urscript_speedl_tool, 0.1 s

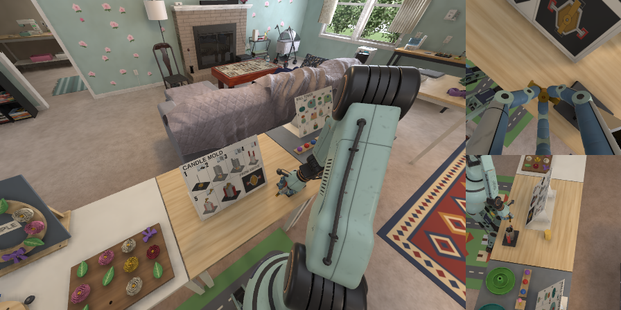R 244 689 435, -34 93 12, 69 16 71, 14, tips 0 -15 146, 13 8 146, -13 7 145. Base. Camera 784, 0 71 70, 100 0 0

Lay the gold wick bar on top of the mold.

speedl(in_tool([0.057, 0.072, -0.205, 0.26, -0.27, -0.99]), a=5)
rq_move(255)
set_thumb([0.000, 0.000, 0.000])
set_index([0.000, 0.000, 0.000])
set_middle([0.000, 0.000, 0.000])
set_base([0.000, 0.000, 0.00])
